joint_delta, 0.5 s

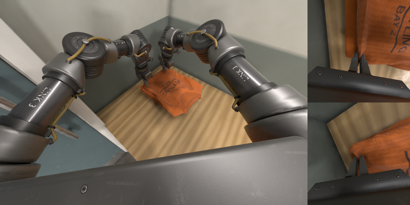R joints 96 1 -135 42 -50 22 -159, 756 -183 102, 29 -3 -96, -81 -53 -23, 7. L joints 94 -13 -117 44 -66 24 96, 627 -30 101, 3 -10 -99, -84 -55 4, 7. Torso joints 735. Base. Head -8 56. Camera 121 -11 619, 55 -8 -83, -14 -99 0

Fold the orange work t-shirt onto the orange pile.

R462460475415525515503499 L485496474472516488482498 B500500500 E501500
